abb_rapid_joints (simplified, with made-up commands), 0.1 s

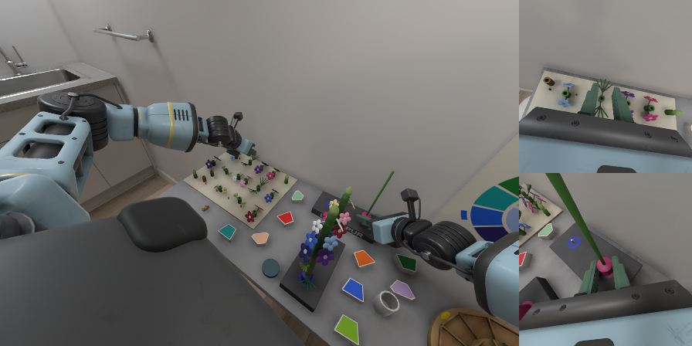R joints 118 8 -124 72 -91 8 15, 639 74 37, 41 65 -64, 85 -53 0, 24. L joints 119 75 -113 93 -123 32 47, 601 525 68, 68 8 -73, 12 -99 0, 25. Torso joints 397. Base. Head 44 42. Camera 177 59 521, 53 52 -67, 70 -71 0
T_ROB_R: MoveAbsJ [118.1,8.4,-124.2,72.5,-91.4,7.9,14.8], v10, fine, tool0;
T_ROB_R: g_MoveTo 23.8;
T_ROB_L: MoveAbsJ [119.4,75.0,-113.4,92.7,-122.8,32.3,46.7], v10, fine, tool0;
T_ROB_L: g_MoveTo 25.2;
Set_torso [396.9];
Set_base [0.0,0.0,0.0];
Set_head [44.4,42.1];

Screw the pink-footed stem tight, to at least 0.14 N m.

T_ROB_R: MoveAbsJ [117.5,8.9,-122.4,74.4,-112.5,11.6,37.7], v80, fine, tool0;
T_ROB_R: g_MoveTo 0.1;
T_ROB_L: MoveAbsJ [119.5,75.1,-113.3,92.9,-122.8,32.5,46.6], v10, fine, tool0;
Set_base [-0.1,0.1,0.0];
